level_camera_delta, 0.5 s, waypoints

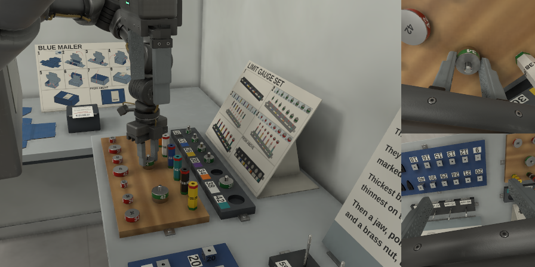R -69 154 512, 0 100 0, -40 0 92, 110. L -134 513 945, 0 100 0, 67 0 74, 33. Base. Camera 540, 1 41 91, 100 -3 0

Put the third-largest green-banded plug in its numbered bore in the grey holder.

R500500500 L505464499500500500490 B500500500
